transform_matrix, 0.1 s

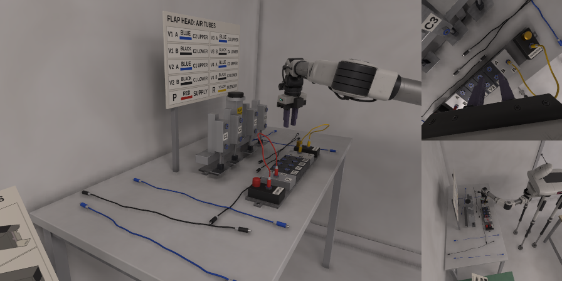R 798 -136 1031, 4 -12 -99, -47 -88 9, 29. Base. Camera 454 1015 1300, 51 -81 -28, -85 -53 1
matrix: 0.883 -0.468 0.041 0.798 -0.461 -0.879 -0.119 -0.136 0.092 0.086 -0.992 1.031; gripper: 0.029
base: 0.000 0.000 0.000

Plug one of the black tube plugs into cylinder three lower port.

matrix: 0.938 -0.332 0.097 0.812 -0.318 -0.938 -0.137 -0.137 0.136 0.097 -0.986 1.031
